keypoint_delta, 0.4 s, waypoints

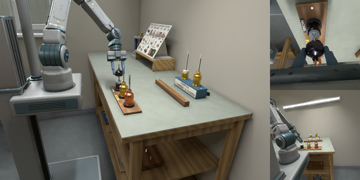R -87 307 994, 16 87 -47, 95 0 32, 46. Base. Camera 432, 1 39 92, 100 -2 0

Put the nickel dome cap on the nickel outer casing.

R500542499510500505491500498 B500500500
